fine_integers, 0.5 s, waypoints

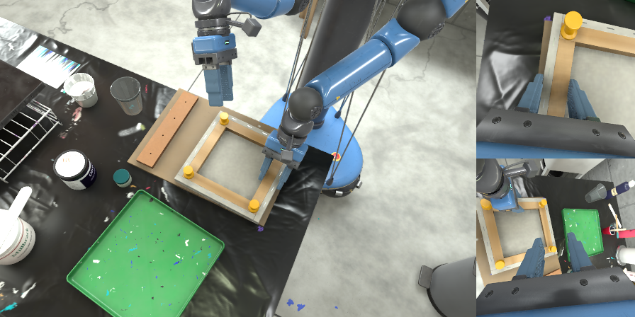R 439 -364 261, 65 18 -74, 74 -35 57, 39. L 509 -225 31, 46 -20 -86, -39 -92 0, 42. Camera 867 -315 836, -45 0 -89, -9 99 4
43887,-36416,26060,21794,16126,9813,3939,50873,-22470,3052,28774,-5830,7737,4177

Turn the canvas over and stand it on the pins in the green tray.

43891,-36419,26056,21794,16127,9809,3939,50880,-22479,4070,28786,-5844,7721,3024
